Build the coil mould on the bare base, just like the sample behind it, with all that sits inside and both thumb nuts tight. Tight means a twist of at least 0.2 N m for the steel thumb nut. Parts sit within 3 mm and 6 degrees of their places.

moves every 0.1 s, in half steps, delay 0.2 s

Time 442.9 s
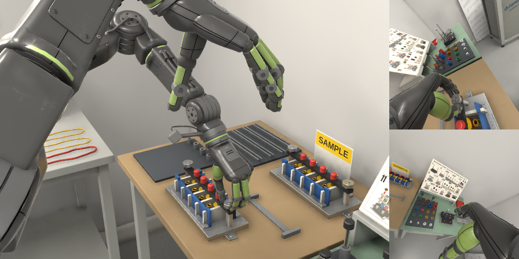C525 R503556381499600500599501510096t515488623i521606624m504606625r487607622l472604602e453546318 L511656472501600502435499576019t517471624i524437625m506437625r490458556l478459551e450572538

L503492499498574499500e515580486
L503494499498588499500
L503494499500596500500
L503494499500604500500
L502494497500606500500e565508410
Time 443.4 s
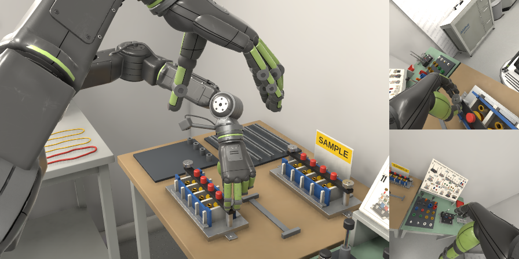C525 R503556381499600500599501510096t515488623i521606624m504606625r487607622l472604602e453546318 L512656472501600502494498600019t516470624i524436625m506437625r490457556l478459551e452590536

L502494497500606500500
L499494497500606500500e558490397
L499496497501586503500t497485495i498510497m500509496
L499494497502544501500
hold
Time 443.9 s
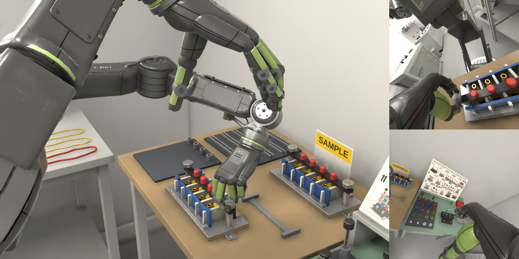C525 R503556381499600500599501510096t515488623i521606624m504606625r487607622l472604602e453546318 L512656472502600501581498559019t516469624i524435625m506436625r490457556l478459551e468592514

hold
hold
L498496499t498492498i499506499m500505499
L498496499500502500500t500499500i500501500m500501500
Lt500502500i500498500m500498500
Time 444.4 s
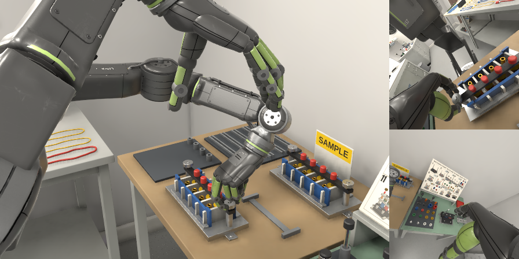C525 R503556381499600500599501510096t515488623i521606624m504606625r487607622l472604602e453546318 L512656472501600501591499542018t516469624i524435625m506437625r490457556l478459551e470592508

L498496499500492500500t500504500i500496500m500496500
L497498501500452500500t499504500i500496500m500495500
L496498502500412500500e464500576
L497498505500394500500t499502500m500497500r500501502l500501502
L495496504498390499500t499502500r500500504l501502505e442496594
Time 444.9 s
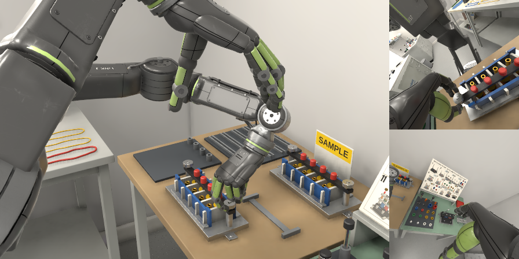C525 R503556381499600500599501510096t515488623i521606624m504606625r487607622l472604602e453546318 L512655471501600501587498548025t517473624i524431626m506433625r490457556l478459551e469592512

L496496502497388501500r500501504l500501504
L496496502497392501500m501499500r500503504e440478574
L496498500498404499500r500502504l500500502e451464555
L497500498498418499500t499501501r500501505
L498498499498428499500e481454517
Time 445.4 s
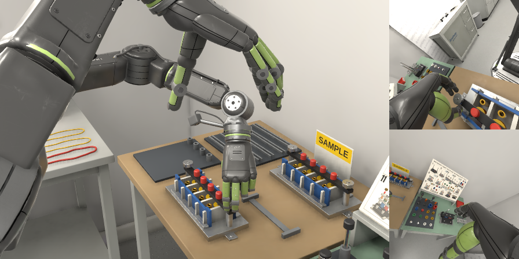C525 R503556381499600500599501510096t515488623i521606624m504606625r487607622l472604602e453546318 L512656472501600502497498600032t516476624i524429626m506429625r490459561l478460555e454589535

L497500501500436500500t500501500l501500502
L496498500500444500500e494460503
L494498499497450501500e496490502
L496498500498450499500l500500501e494514506
Re500502500 L497500501500442500500e493542508
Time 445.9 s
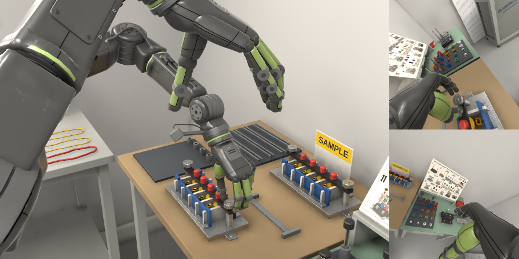C525 R503556381499600500599501510096t515488623i521606624m504606625r487607622l472604602e453546318 L512656472501600502440499580033t515477625i524429626m507429626r490460566l479460558e448577540

Re501500503 L497500501500430500500l500501501e497566505
L501498503501420498500e507566492
L501498503501408498500
L500498500500400500500
L499498497501428498500
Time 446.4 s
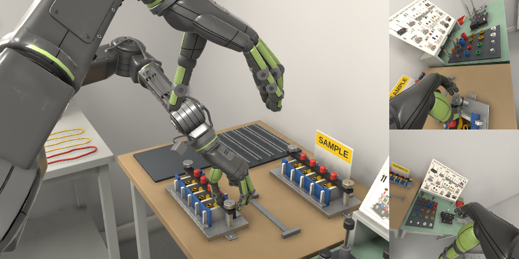C525 R503556381499600500599501510096t515488623i521606624m504606625r487607622l472604602e453546318 L512656472500600501406500535033t515478624i524429626m507429626r490460566l478461559e447589541

L498498499501472498500
hold
hold
hold
hold
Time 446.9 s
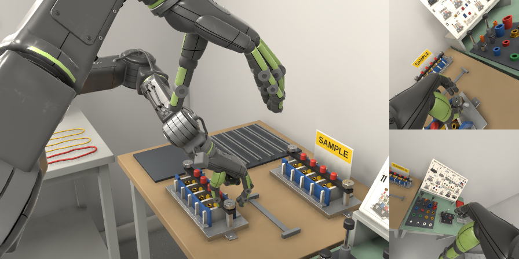C525 R504556381499600500599501510096t515488623i521606624m504606625r487607622l472604602e453546318 L512655472501600501403502477033t515478624i524429626m507429626r490460566l478461560e453593535

hold
hold
hold
L498498499
hold
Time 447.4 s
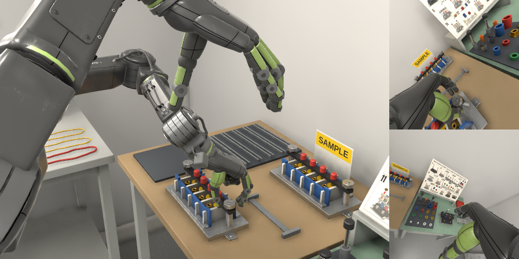C525 R503556381499600500599501510096t515488623i521606624m504606625r487607622l472604602e453546318 L512656472501600501403501478033t515478624i524429626m507429626r490460566l478461560e453593535

L498498499
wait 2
L496500500
L493500500501500503500t500495500i500507500m500506500
L493500500
L497498501500500500500i500507499m500506499
Lt500496500i500505499m500506499
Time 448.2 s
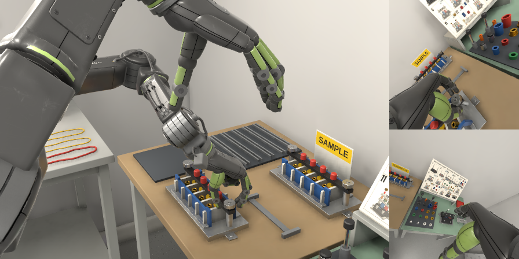C525 R503556381499600500599501510096t515488623i521606624m504606625r487607622l472604602e453546318 L511656472500600501403500478028t515475624i524433626m507432626r490460566l478461560e454593534

Li499502500m500501500
Lt500489497i498507498m499505498r500500499l501500499
Lt502477492i498513496m499511495r500500497l501500497
Lt503468486i497518493m499516492
L497498501t503470487r500500497l501500497
Lt502470487i497519493m499517493r500500497l501499497
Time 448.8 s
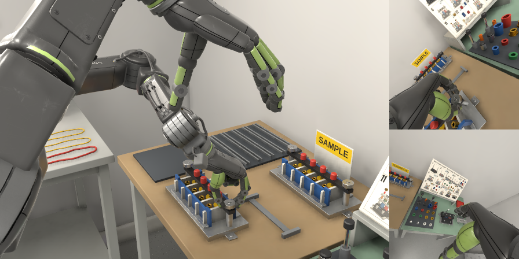C525 R503556381499600500599501510096t515488623i521606624m504606625r487607622l472604602e453546318 L511656471500600501403500478020t516471624i524436626m506436625r490460565l479461558e454593534

hold
Lr500500497l500500498
Ll500500498
L496498502500502500500r500499497l500500498
L496498502500516500500
L497498501500530500500
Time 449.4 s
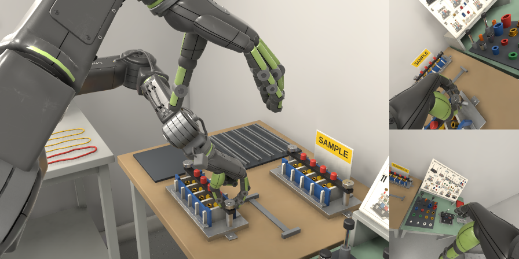C525 R503556381499600500599501510096t515488623i521606624m504606625r487607622l472604602e453546318 L512656471500600501403501478018t516470624i524438625m505436625r490460559l479461554e454594534

L497496501500536500500r500499499l500499499
L499496502498538499500e482484519
L499496502498540499500t499470488r500499499l500499499
L497496501498540499500
L498496499498538499500t496470487r499499499l500499499
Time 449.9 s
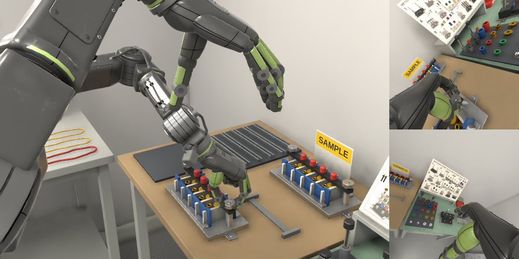C525 R503556381499600500599501510096t515488623i521606624m504606625r487607622l472604602e453546318 L511656471500600501400500503016t519469624i525438625m505437625r490459557l479460552e450592538

L498496499501538498500
L498496496501540498500
L498496496498540499500t495470487m501513494r500499499
L496496495498538499500
L496496495498536499500
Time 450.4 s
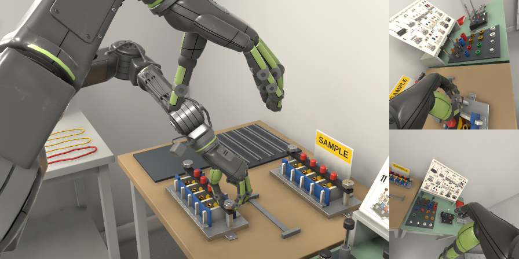C525 R503556381499600500599501510096t515488623i521606624m504606625r487607622l472604602e453546318 L511656472501600501408500539016t519470624i524438625m504439625r490458556l478458551e446589542

L496496495500524500500
Lt494470487
hold
Lt493470487
L496496495500504500500e504494498
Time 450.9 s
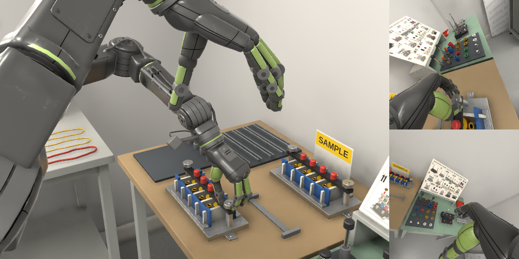C525 R503556381499600500599501510096t515488623i521606624m504606625r487607622l472604602e453546318 L512656472501600501420501560016t519470624i524438625m504439625r490457556l478458550e445587543

L496496495500518500500e504492498
L497496494500530500500t492470487
L497496494498522499500
hold
L495496492500504500500
Lt491469486
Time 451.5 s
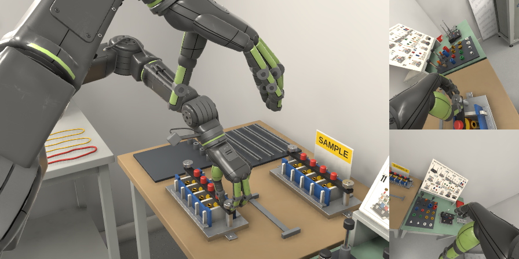C525 R503556381499600500599501510096t515488623i521606624m504606625r487607622l472604602e453546318 L512656472502600500429501570016t519470624i524438625m504439625r490457556l478458550e445586543

L495496492500504500500
L494496494500518500500t490469486
L494496494500532500500
L495496492500524500500
hold
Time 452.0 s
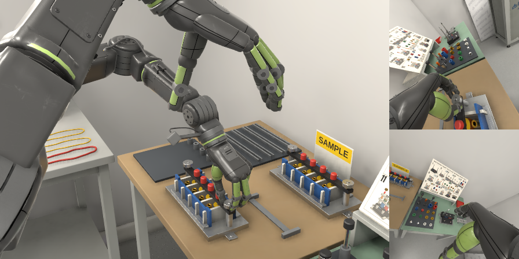C525 R503556381499600500599501510096t515488623i521606624m504606625r487607622l472604602e453546318 L511656472502600500433501574017t517470624i524438625m504439625r490457556l478458550e445586543

hold
Lt490469486
L495496492499506502500
L494496494500520500500
L492494493500532500500
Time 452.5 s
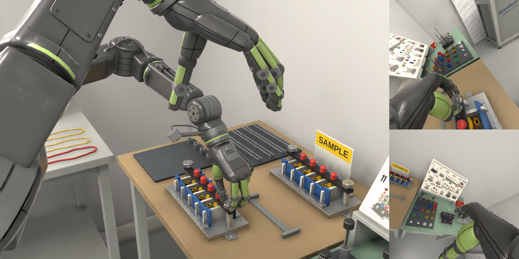C525 R503556381499600500599501510096t515488623i521606624m504606625r487607622l472604602e453546318 L512656472502600500440501580017t517471624i524438625m504439625r490457556l478458550e445587543

L493494491500524500500e509502493
L493496491500512500500
hold
hold
L496496495t496477491i498514495m501510495
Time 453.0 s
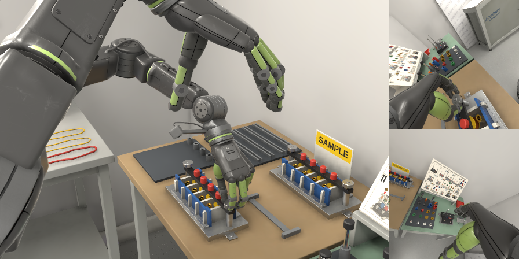C525 R503556381499600500599501510096t515488623i521606624m504606625r487607622l472604602e453546318 L512656472502600500452501588017t517471624i524438626m504439625r490457556l478458550e446588542

L498496496t497492498i499504499m501504499
Lt502501500i500497501m499500500
L501496498502502501500t501503500i500494501m499498500
Lt500504499i500493500m499496499
Lt499505500i500492500m501493500r500502504l500501504
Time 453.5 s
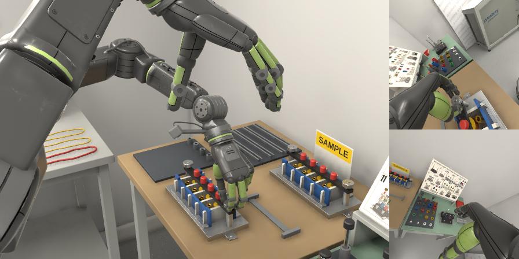C525 R503556381499600500599501510096t515488623i521606624m504606625r487607622l472604602e453546318 L511656471502600500453501588021t517474624i524438626m504437625r490457556l478458550e446588542

Lt498504500r500501503l500501503
Lt498501501m502496501r500502506l501502506
Lt499499500m501498500l500500503
Ll500500503
Lr500500502l500500502
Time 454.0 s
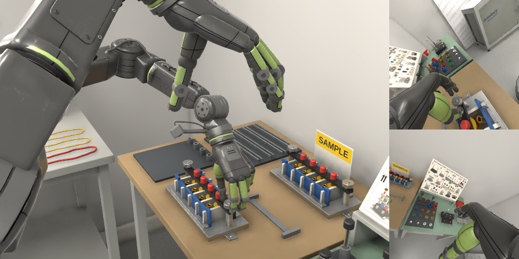C525 R503556381499600500599501510096t515488623i521606624m504606625r487607622l472604602e453546318 L512656471501600500454501589034t515479624i524429626m506430625r490459561l478460555e447588542

L496500502r500500502
Lr500500502
Lr500500502l501500501
Lr500500502
hold
L498496499l500501501
hold
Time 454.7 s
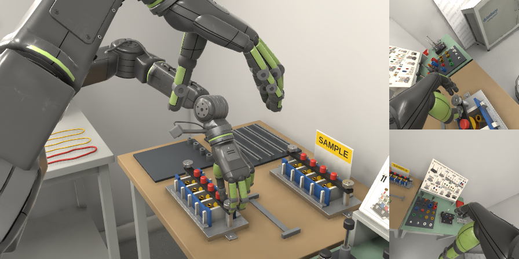C525 R503556381499600500599501510096t515488623i521606624m504606625r487607622l472604602e453546318 L511656472501600500454500589033t516478624i524429626m506429625r490460566l479460559e446588542

L498486499
L497468501
L497446501
L498428499
L498422499
L497424498e497464501
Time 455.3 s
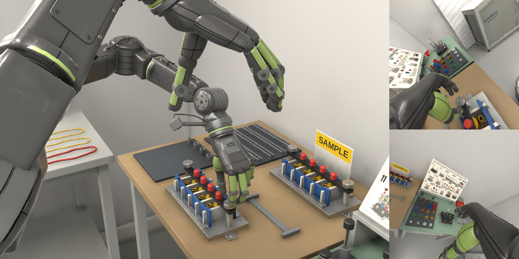C525 R503556381499600500599501510096t515488623i521606624m504606625r487607622l472604602e453546318 L511650472501600500453500589033t516478624i524429626m506429625r490460566l478461560e446586543

L496434500
L497444501
L497454501
L498466499
L498478499
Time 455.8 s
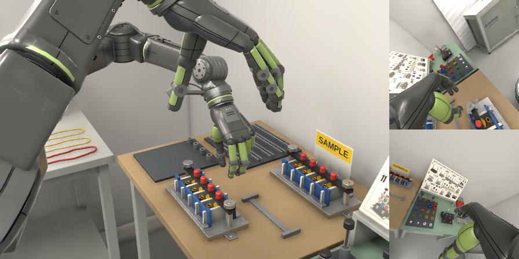C525 R503556381499600500599501510096t515488623i521606624m504606625r487607622l472604602e453546318 L511632472502600500453500588033t516478624i524429626m506429625r490460566l478461560e444578543

hold
hold
hold
L497498501
hold
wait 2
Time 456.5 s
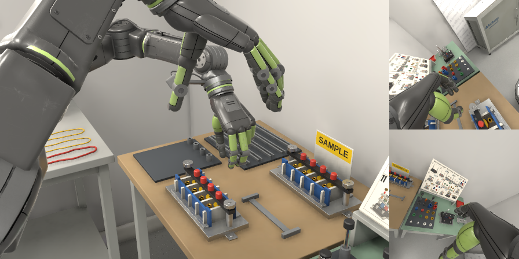C525 R503556381499600500599501510096t515488623i521606624m504606625r487607622l472604602e453546318 L511626471501600500453500588033t516478624i524429626m506429625r490460566l478461560e444576543

hold
hold
L500498500
hold
hold
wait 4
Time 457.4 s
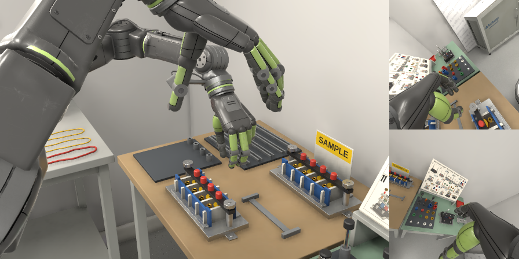C525 R503556381499600500599501510096t515488623i521606624m504606625r487607622l472604602e453546318 L511626472501600500453500588033t516478624i524429626m506429625r490460566l478461560e444576543

hold
hold
hold
hold
hold
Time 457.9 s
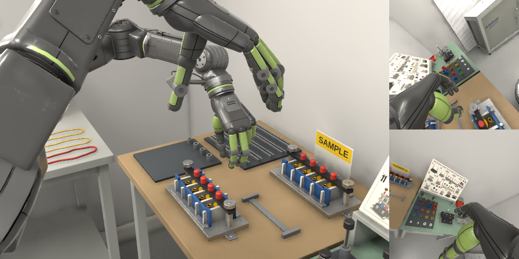C525 R503556381499600500599501510096t515488623i521606624m504606625r487607622l472604602e453546318 L511626471501600500453500588033t516478624i524429626m506429625r490460566l478461560e444576543

done
